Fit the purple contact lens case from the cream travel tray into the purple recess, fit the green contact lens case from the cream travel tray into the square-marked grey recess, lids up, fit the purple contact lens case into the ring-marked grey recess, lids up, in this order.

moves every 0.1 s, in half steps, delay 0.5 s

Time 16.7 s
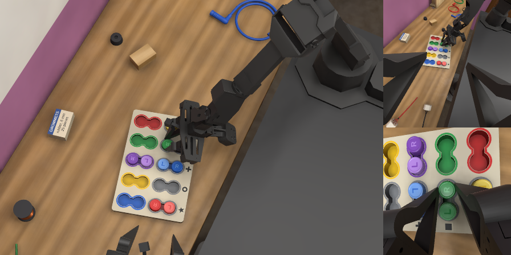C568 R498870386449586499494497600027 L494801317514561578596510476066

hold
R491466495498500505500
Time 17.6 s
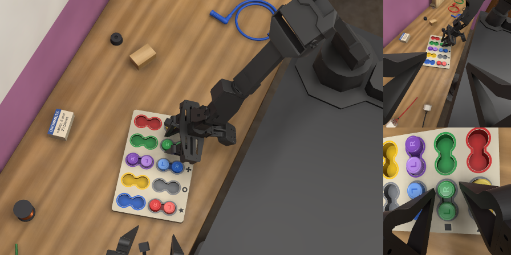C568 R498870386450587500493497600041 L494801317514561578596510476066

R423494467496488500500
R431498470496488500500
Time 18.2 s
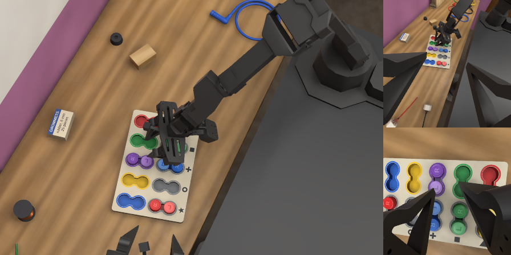C568 R486864381452588495482496598041 L494801317514561578596510476066

hold
hold
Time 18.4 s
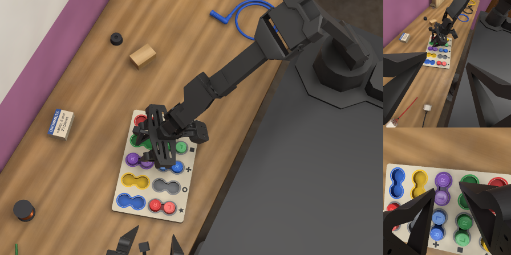C568 R481864378453588492478496597041 L494801317514561578596510476066

R490494498499498503500
R492500497500496504500
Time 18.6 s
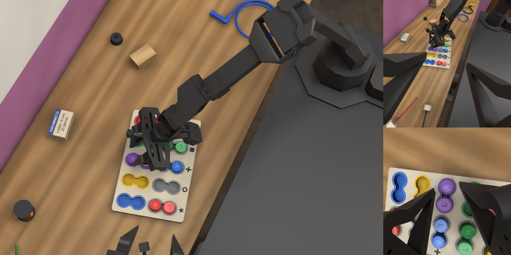C568 R478866377454588491476497597041 L494801317514561578596510476066

R494506496
R493508494
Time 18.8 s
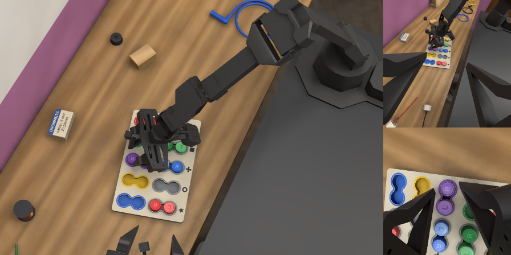C568 R477866377454588491476497597041 L494801317514561578596510476066

R496508495499500503500
R497508497
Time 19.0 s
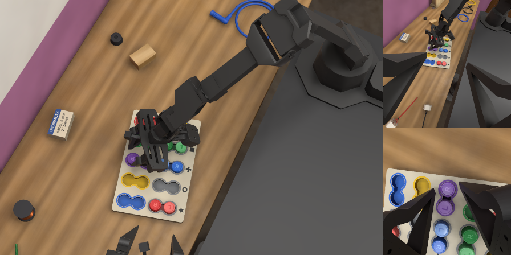C568 R477867377454588491476497597041 L494801317514561578596510476066

hold
hold
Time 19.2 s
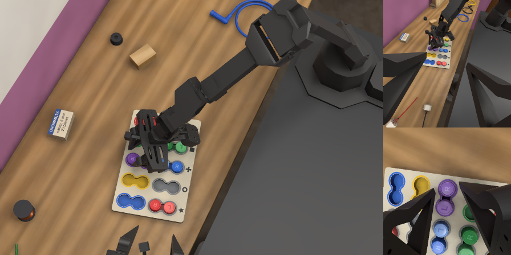C568 R477868377454588491475497597041 L494801317514561578596510476066

hold
hold
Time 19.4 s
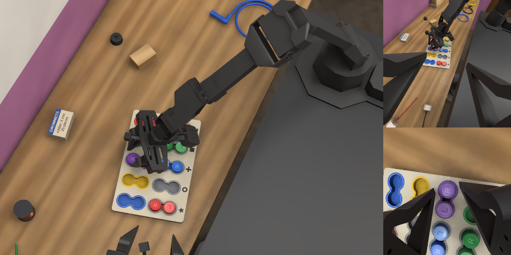C568 R477868377453588491475496597041 L494801317514561578596510475066

R493490494497500503479
hold
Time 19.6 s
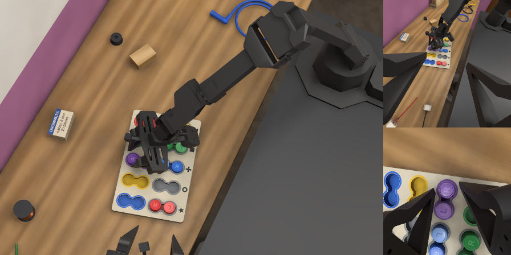C568 R477870377454588491475496597041 L494801317514561578596510475066

hold
hold
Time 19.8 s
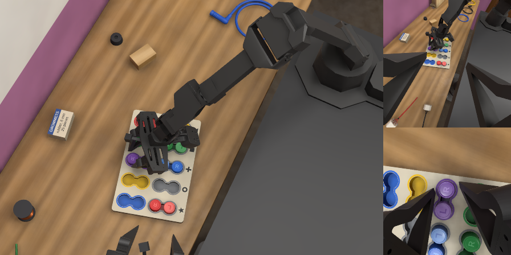C568 R477870377454588491475496597041 L494801317514561578596510475066

R494486496
R489464494496500506500
R484440492495500509490
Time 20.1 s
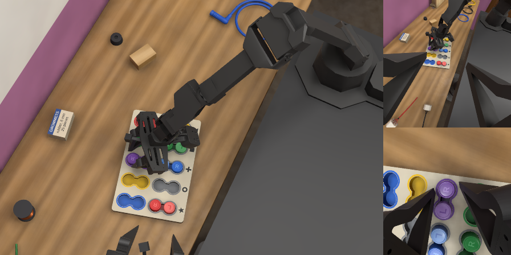C568 R477870377454588491475496597032 L494801317514561578596510475066

R484422492496500510500
R482406493
R482398493
R484406494
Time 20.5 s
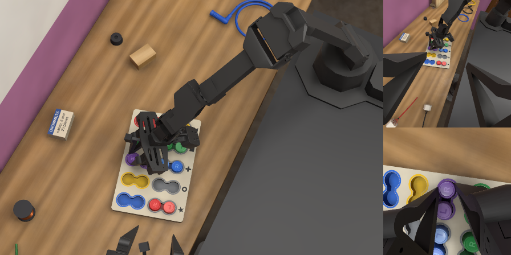C568 R477870377454588491475497597026 L494801317514561578596510475066

R486420493
R486432493
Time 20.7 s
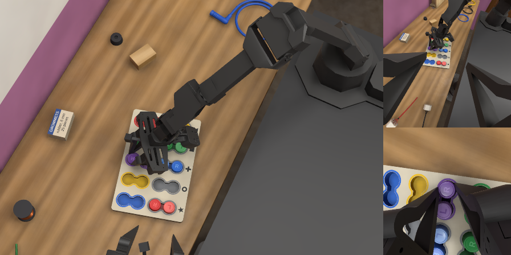C568 R477870377454588491475497597026 L494801317514561578596510475066

hold
hold
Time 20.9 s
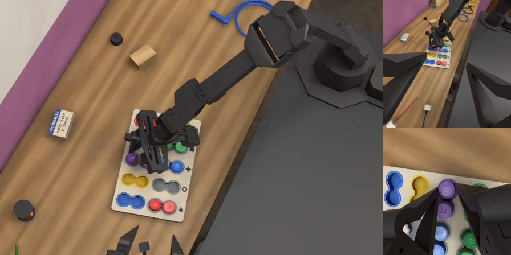C568 R477867377454588491475496597026 L494801317514561578596510475066

R500444478495500513500
R515442463494498516500
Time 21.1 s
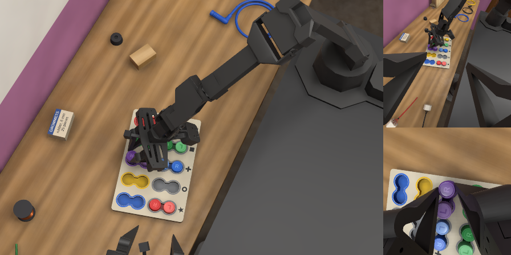C568 R477864377453588491475496597026 L494801317514561578596510475066

R533442445493498518500
R544442434491496519500
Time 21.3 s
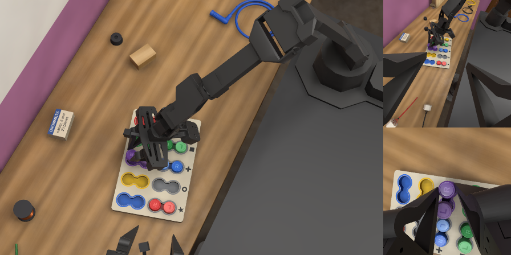C568 R477862377453588491475496597026 L494801317514561578596510475066

R548448428491496519500
R550456427493494518500
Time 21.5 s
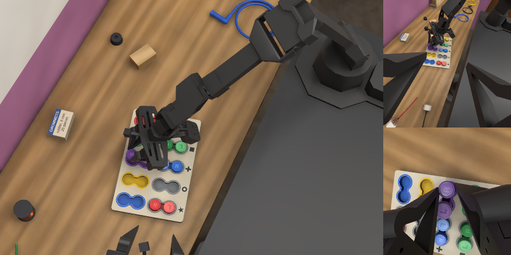C568 R477862377453588491475496597026 L494801317514561578596510475066

R551482435495494515500
R551506446498494512500
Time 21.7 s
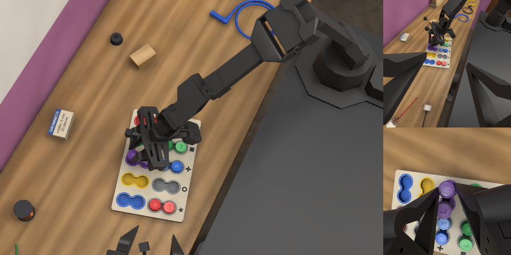C568 R478862376453588492476496597026 L494801317514561578596510475066

R538512460
R525516472
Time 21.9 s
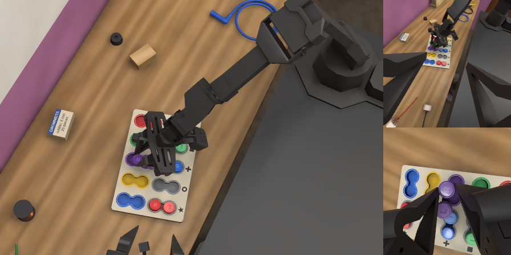C568 R482861372450586491476497597026 L494801317514561578596510475066

R513514484
hold
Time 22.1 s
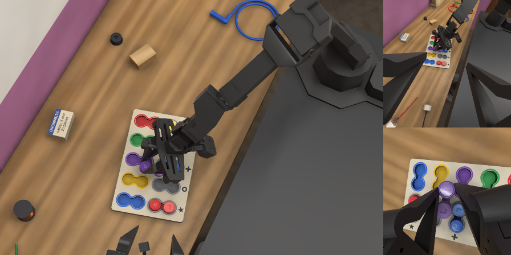C568 R488861366448585490477497597026 L494801317514561578596510475066

hold
hold
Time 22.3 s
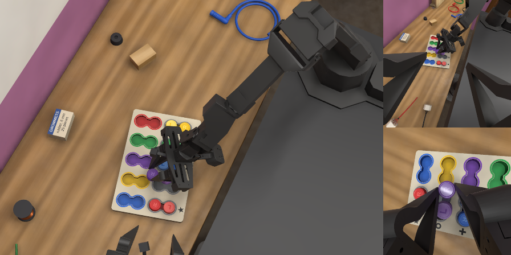C568 R491862363446584489476497597026 L494801317514561578596510475066

R498500494
R495502493
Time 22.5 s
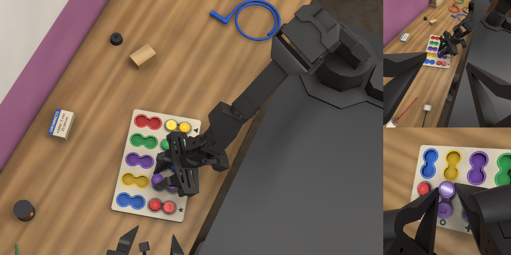C568 R493863361445582489476497597026 L494801317514561578596510475066

R495506493
R495506493
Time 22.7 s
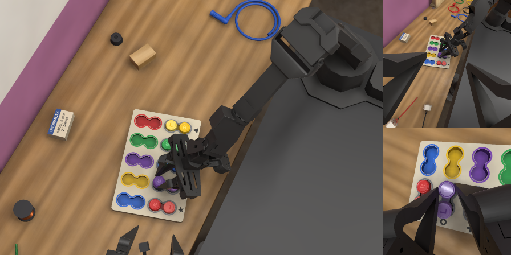C568 R494865360444582489475497597026 L494801317514561578596510475066

R495506493
R495506493
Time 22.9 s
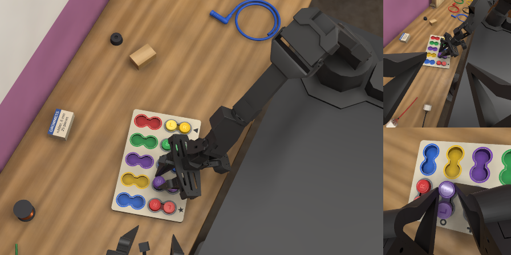C568 R494865360444582488475496597026 L494801317514561578596510475066

R495506493
R495506493
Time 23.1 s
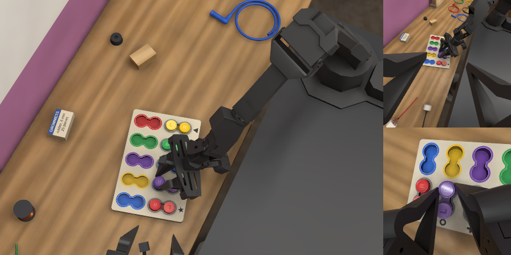C568 R494866360445583489475496597026 L494801317514561578596510475066

R495506493
R494504492
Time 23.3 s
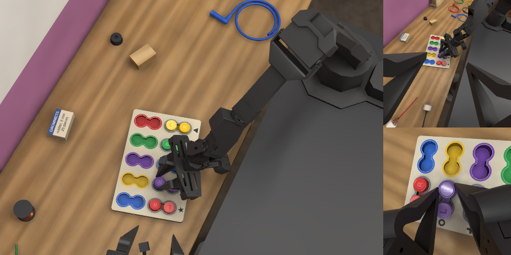C568 R494867361445583489475496597026 L494801317514561578596510475066

R494502492
hold
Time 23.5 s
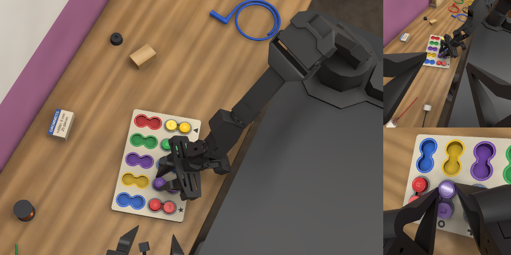C568 R494868360445583489475496597026 L494801317514561578596510475066

hold
R495496493
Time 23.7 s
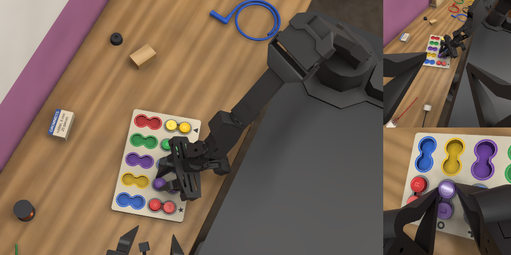C568 R494869360445583489475496597026 L494801317514561578596510475066

hold
R495496493496498502515
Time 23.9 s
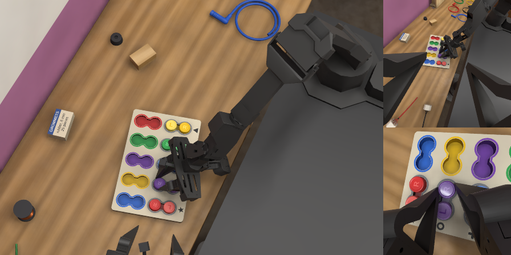C568 R494870360445583489475496597026 L494801317514561578596510475066

hold
R495496493
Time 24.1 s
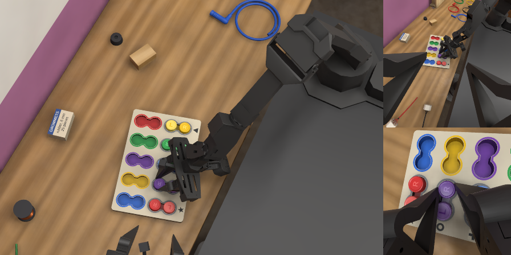C568 R494870360445583489475496597026 L494801317514561578596510475066

hold
R496490495499500503500
R494460496498500505500
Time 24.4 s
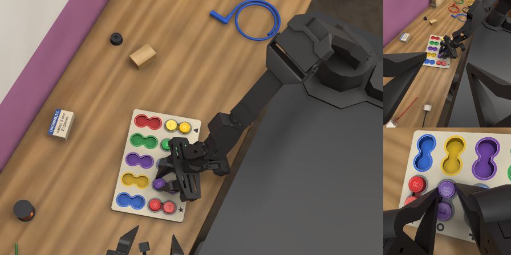C568 R494870360445582489475496597026 L494801317514561578596510475066

R494424496497502508500
R506392498
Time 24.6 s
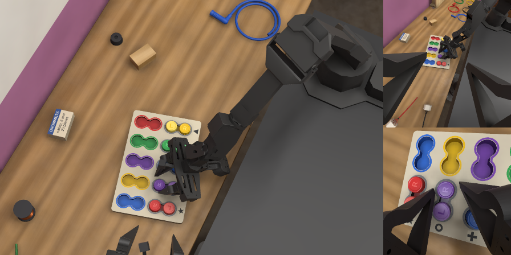C568 R494870360445582488474497597041 L494801317514561578596510475066

R521362498
R545352503
R568356508
R583370513493502505500
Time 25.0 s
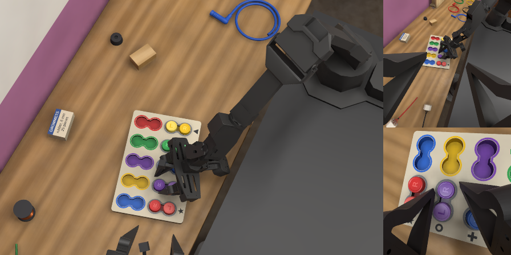C568 R494870360445582488474497597041 L494801317514561578596510475066

R588386513
R577410513
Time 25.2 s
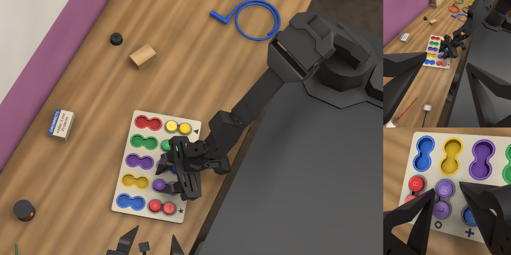C568 R494867361445583489474496597041 L494801317514561578596510475066

R561432511495500504500
R537450506
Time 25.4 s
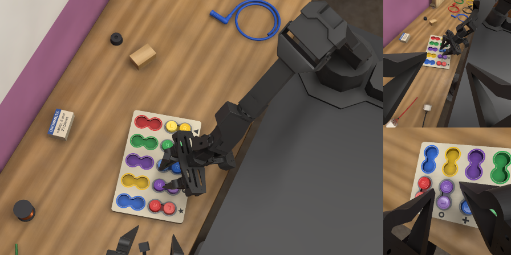C568 R497859361444582489475496597041 L494801317514561578596510475066

hold
R506468500
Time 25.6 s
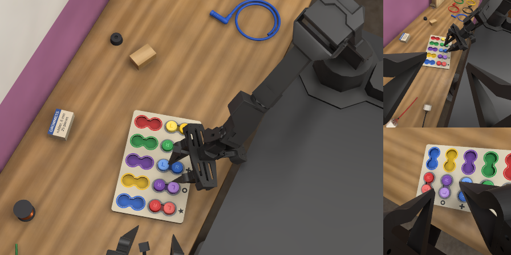C568 R503851363444582489475496597041 L494801317514561578596510475066

hold
hold
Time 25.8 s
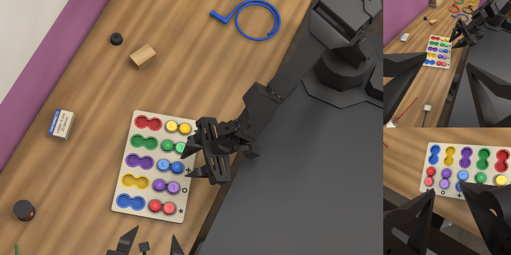C568 R510845364444582489475496597041 L494801317514561578596510475066

hold
hold
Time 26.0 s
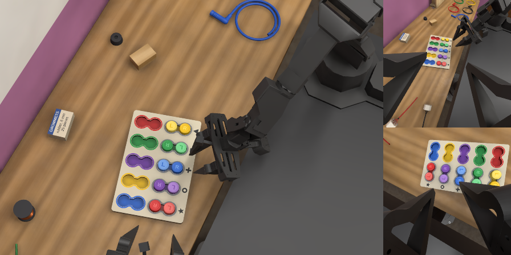C568 R515843365444582489475496597041 L494801317514561578596510475066

hold
hold
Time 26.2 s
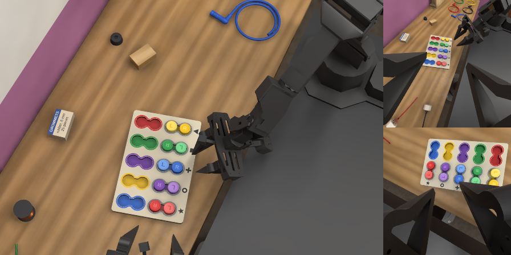C568 R515843365444582489475496597041 L494801317514561578596510475066

hold
hold
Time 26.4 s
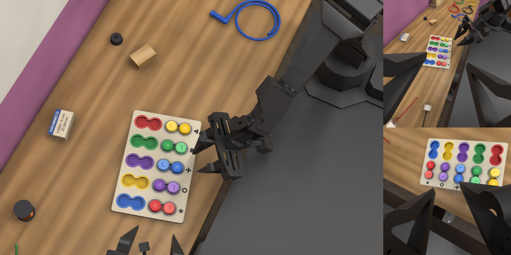C568 R515843365444582489475496597041 L494801317514561578596510475066

hold
hold
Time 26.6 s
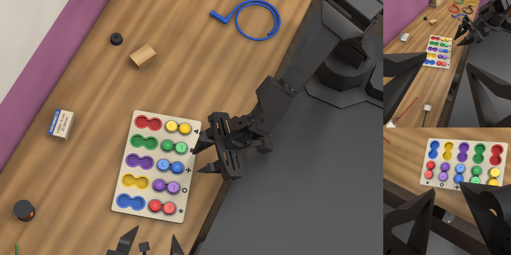C568 R515843365444582489475496597041 L494801317514561578596510475066

hold
hold
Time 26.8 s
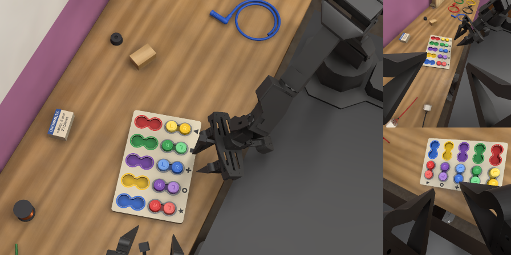C568 R515843365444582489475496597041 L494801317514561578596510475066

hold
hold
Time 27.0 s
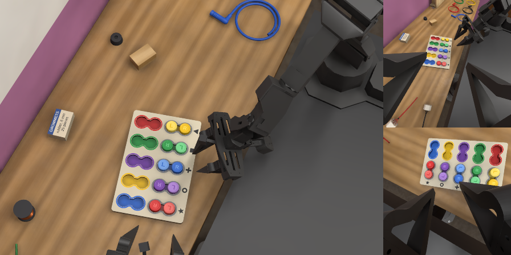C568 R515843365444582489475496597041 L494801317514561578596510475066

done
